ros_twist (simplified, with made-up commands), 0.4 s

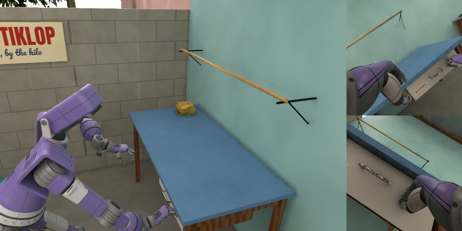R 642 -111 680, 86 12 -50, 50 7 87, 0, tips 14 42 124, 22 51 125, 4 49 125, -13 51 122. L 445 186 887, 42 -7 -91, -89 15 -42, 36, tips 15 -21 124, 21 -72 126, 4 -72 125, -13 -73 122. Base. Camera 240 -1147 1804, 31 85 -42, 94 -33 3

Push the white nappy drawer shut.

right_twist: {linear: {x: -0.022, y: 0.000, z: 0.002}, angular: {x: 0.00, y: 0.00, z: 0.00}}
right_gripper: {position: 0.000}
right_thumb: {thumb_x: 0.000, thumb_y: -0.017, thumb_z: 0.003}
right_index: {index_x: 0.002, index_y: 0.015, index_z: 0.001}
right_middle: {middle_x: 0.000, middle_y: 0.012, middle_z: 0.000}
right_ring: {ring_x: 0.000, ring_y: 0.011, ring_z: -0.001}
left_twist: {linear: {x: 0.000, y: 0.000, z: 0.000}, angular: {x: 0.00, y: 0.00, z: 0.00}}
left_gripper: {position: 0.036}
left_thumb: {thumb_x: 0.000, thumb_y: 0.000, thumb_z: 0.000}
left_index: {index_x: 0.000, index_y: 0.000, index_z: 0.000}
left_middle: {middle_x: 0.000, middle_y: 0.000, middle_z: 0.000}
left_ring: {ring_x: 0.000, ring_y: 0.000, ring_z: 0.000}
cmd_vel: {linear: {x: 0.000, y: 0.000}, angular: {z: 0.000}}
